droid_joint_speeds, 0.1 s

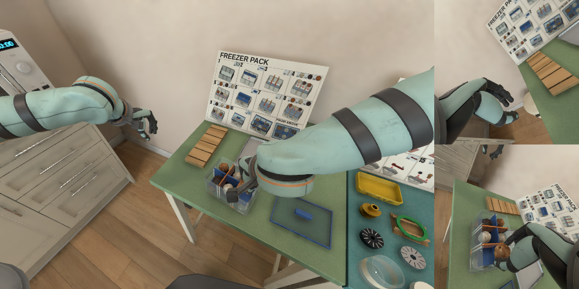R joints 128 42 -109 131 -132 62 -92, 377 -3 119, -8 -4 -100, 92 37 -9, 15, tips 12 20 105, 13 60 105, 5 37 57. L joints 65 92 -51 125 88 -76 79, 482 304 152, 1 0 -100, -100 1 -1, 18, tips 12 -24 105, 20 -54 105, 6 -55 105. Torso joints 234. Base. Camera 148 19 499, 67 15 -72, 19 -98 -2

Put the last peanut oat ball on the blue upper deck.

[0.00, -0.01, 0.00, 0.00, 0.00, 0.01, 0.00, 0.99, 0.000, 0.000, 0.000, 0.000, 0.000, 0.000, 0.000, 0.000, 0.000, -0.01, 0.01, 0.00, 0.00, 0.00, 0.01, -0.01, 0.78, 0.000, 0.000, 0.000, 0.000, 0.000, 0.000, 0.000, 0.000, 0.000, 0.000, 0.000, 0.000, 0.00]
